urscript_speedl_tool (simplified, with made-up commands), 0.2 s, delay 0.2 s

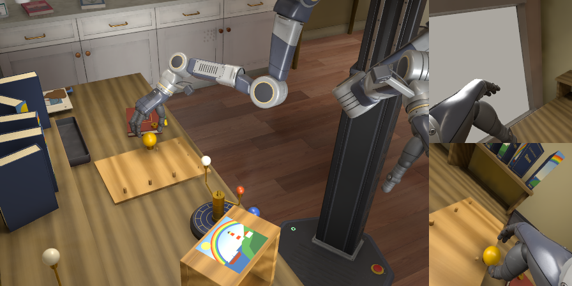R -207 765 1149, -10 99 -7, -84 -12 -53, 59, tips 15 10 124, 23 84 126, 7 84 126, -10 40 66, -21 39 60. L 317 458 497, -34 85 -40, -28 31 91, 96, tips 15 12 123, 21 -106 124, 4 -106 125, -13 -107 122, -28 -104 102. Base. Camera 847, 0 58 82, 100 -1 0

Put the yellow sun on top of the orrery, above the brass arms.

right: speedl(in_tool([0.000, -0.003, 0.035, 0.00, 0.00, 0.00]), a=5)
right: rq_move(130)
right: set_thumb([0.000, 0.009, 0.000])
right: set_index([0.002, -0.012, 0.000])
right: set_middle([0.000, -0.017, 0.000])
right: set_ring([0.000, 0.000, 0.000])
right: set_little([0.000, 0.000, 0.000])
left: speedl(in_tool([0.000, 0.000, 0.000, 0.00, 0.00, 0.00]), a=5)
left: rq_move(0)
left: set_thumb([0.000, 0.000, 0.000])
left: set_index([0.000, 0.000, 0.000])
left: set_middle([0.000, 0.000, 0.000])
left: set_ring([0.000, 0.000, 0.000])
left: set_little([0.000, 0.000, 0.000])
set_base([0.000, 0.000, 0.00])
